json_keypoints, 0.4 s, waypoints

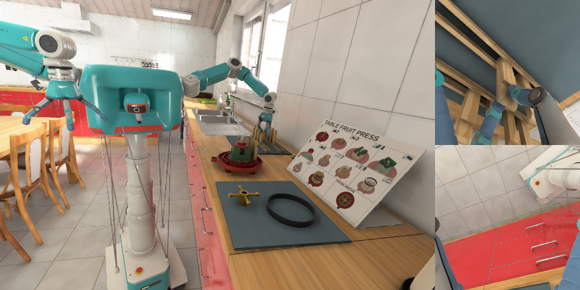R 372 -241 245, 1 0 -100, -13 99 0, 126, tips 0 -95 108, 95 0 109, 0 95 109, -93 0 110. L 161 734 107, -14 5 -99, -34 -94 0, 4, tips 0 8 124, 96 0 108, 0 -9 125, -96 0 108. Base. Camera 1104 -155 416, -81 48 -32, 49 87 8
{"right": {"points": [371.1, -240.7, 365.5, 381.1, -313.0, 245.5, 362.7, -168.1, 245.5], "thumb": [0.0, -94.6, 107.7], "index": [94.9, 0.0, 108.8], "middle": [0.0, 95.1, 108.6], "ring": [-92.8, 0.0, 110.1]}, "left": {"points": [177.8, 727.4, 226.1, 157.0, 722.3, 107.5, 165.3, 745.0, 107.5], "thumb": [0.0, 8.5, 124.0], "index": [96.3, 0.0, 108.4], "middle": [0.0, -9.1, 124.6], "ring": [-96.3, 0.0, 108.5]}, "base": [0.0, 0.0, 0.000]}

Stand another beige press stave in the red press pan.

{"right": {"points": [371.2, -240.5, 365.5, 381.1, -312.8, 245.5, 362.7, -167.9, 245.5], "thumb": [0.0, -94.7, 107.7], "index": [95.2, 0.0, 108.5], "middle": [0.0, 94.8, 108.9], "ring": [-94.8, 0.0, 108.2]}, "left": {"points": [180.9, 720.7, 258.1, 160.5, 718.0, 139.5, 167.9, 736.6, 139.5], "thumb": [0.0, -7.7, 112.9], "index": [88.3, 0.0, 115.1], "middle": [0.0, 16.4, 106.3], "ring": [-87.8, 0.0, 115.6]}}
